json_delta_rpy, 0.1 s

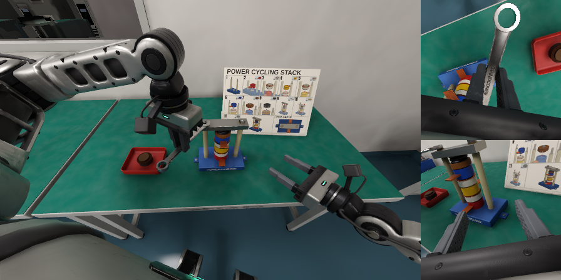R 411 -108 130, 57 81 -17, 82 -57 0, 68. L 329 170 217, 0 0 -100, 22 98 0, 17. Base. Head 17 46. Camera 117 24 489, 66 21 -72, 30 -95 0

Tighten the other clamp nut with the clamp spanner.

{"left": {"position": {"x": -7.0, "y": -0.7, "z": 0.6}, "grip": 0.00}, "base": {"forward": -0.1, "left": -0.4, "turn_left": 0.0}}
